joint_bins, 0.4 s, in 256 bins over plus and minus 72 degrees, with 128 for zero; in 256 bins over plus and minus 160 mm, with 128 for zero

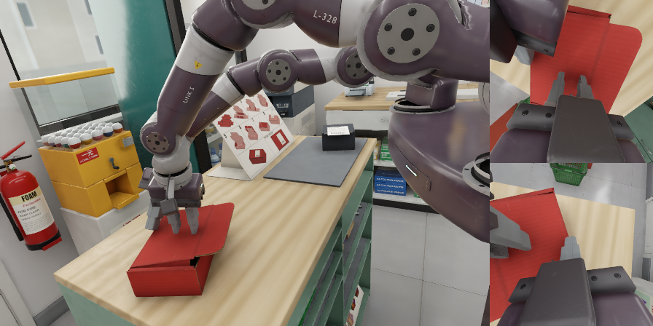R joints -10 85 -11 47 47 47 -110, 671 45 84, 22 59 -78, 97 -6 22, 0. L joints -9 63 -12 87 18 34 -89, 578 67 96, 13 -20 -97, -99 -11 -11, 28. Torso joints 786. Base. Camera 304 557 432, 23 -90 -37, -97 -19 -14

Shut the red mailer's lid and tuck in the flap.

128 129 128 127 128 128 129 0 118 112 136 154 55 99 203 188 128 128 128 128
